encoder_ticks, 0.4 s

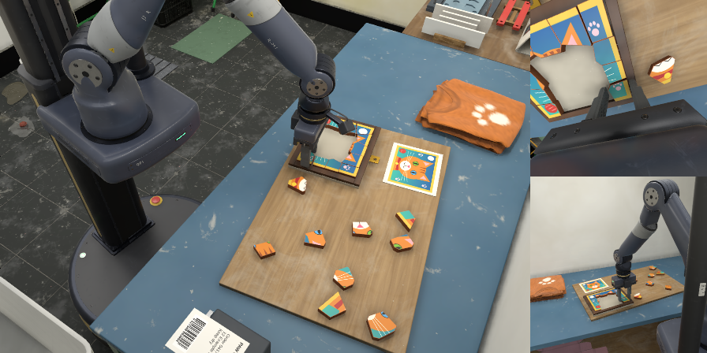R joints -35 48 90 0 42 17, 431 259 41, 0 0 -100, 31 -95 0, 40. Torso joints 536. Base. Camera 844 -360 798, -44 49 -75, 75 67 0
1651,2596,3075,2047,2521,2239,40,536,0,0,2048

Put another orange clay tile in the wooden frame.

1699,2579,3058,2048,2552,2119,43,536,0,0,2048
